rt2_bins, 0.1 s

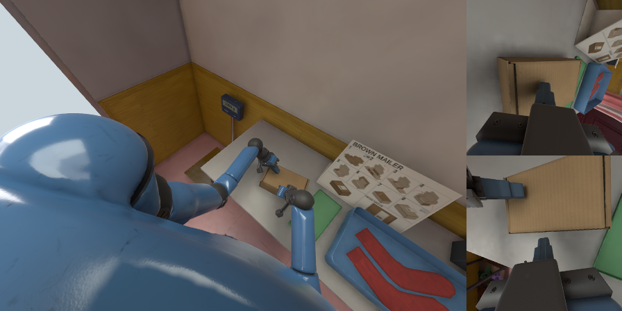R 464 -17 107, 37 28 -88, 11 -96 -26, 0. L 586 44 90, 13 -65 -75, -12 -76 64, 0. Base. Camera 91 37 857, 49 29 -82, 51 -86 0

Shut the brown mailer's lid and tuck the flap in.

0 126 115 135 124 127 127 254 128 128 127 128 128 128 254 128 128 128
